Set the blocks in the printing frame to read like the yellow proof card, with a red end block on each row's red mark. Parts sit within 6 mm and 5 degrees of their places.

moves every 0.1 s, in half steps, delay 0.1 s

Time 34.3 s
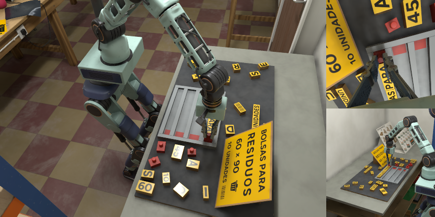C548 R528701391500600500404500529014e480576442

R500502500
hold
hold
R500500500500500500510
hold
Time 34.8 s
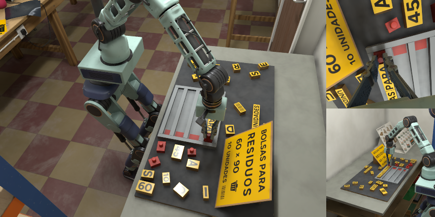C548 R528701391500600500404500529014e480576441

hold
hold
R500494500
R500484500
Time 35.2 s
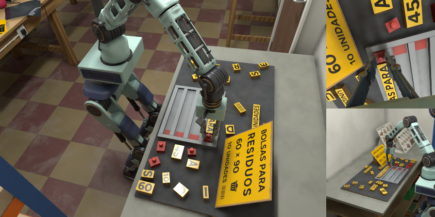C548 R528701391500600500404500529025e480576441

R500476504
R506470513500504500500
R517476539500514500535
R532488572501524502500
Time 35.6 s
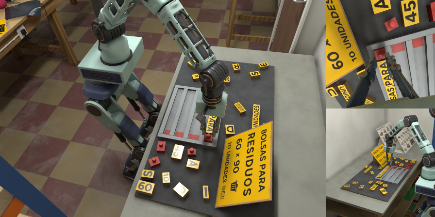C548 R529695393501600500405501532025e479573445

R543498598501532502500e529482560
R550500613500538500500
R552500616500540500500
R551500617501540502500
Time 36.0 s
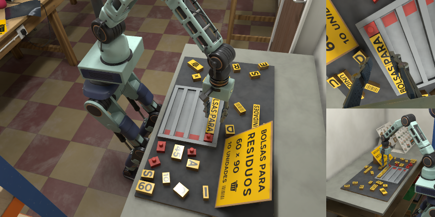C548 R538695412501600500414501551056e484570455

R551500614501538502500
R552500619500540500500
R552500619500540500500
R552500616500540500500
